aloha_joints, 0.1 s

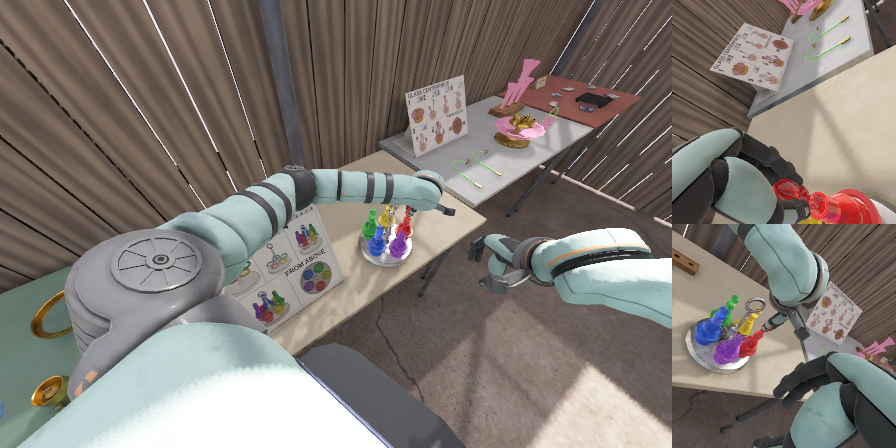R joints 88 53 -82 126 75 -75 93, 412 -39 283, 0 0 -100, 86 51 0, 38, tips 12 14 105, 20 65 106, 6 64 105. L joints 64 35 -65 78 58 -94 110, 603 161 162, 3 7 -100, -92 -38 -5, 11, tips 13 -25 105, 20 -48 106, 5 -51 106. Torso joints 330. Base. Head 37 47. Camera 82 47 676, 51 40 -76, 59 -80 -3
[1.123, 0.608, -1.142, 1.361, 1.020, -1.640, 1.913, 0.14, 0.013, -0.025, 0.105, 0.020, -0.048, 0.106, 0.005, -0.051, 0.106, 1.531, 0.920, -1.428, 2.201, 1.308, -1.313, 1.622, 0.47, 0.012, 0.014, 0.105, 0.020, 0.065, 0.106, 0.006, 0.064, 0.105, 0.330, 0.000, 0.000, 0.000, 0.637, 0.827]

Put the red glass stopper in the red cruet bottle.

[1.124, 0.605, -1.140, 1.352, 1.025, -1.641, 1.912, 0.01, 0.015, -0.040, 0.101, 0.019, -0.041, 0.103, 0.005, -0.043, 0.102, 1.531, 0.920, -1.428, 2.201, 1.308, -1.313, 1.622, 0.47, 0.013, 0.014, 0.105, 0.020, 0.065, 0.105, 0.006, 0.064, 0.105, 0.330, 0.000, 0.000, 0.000, 0.637, 0.827]
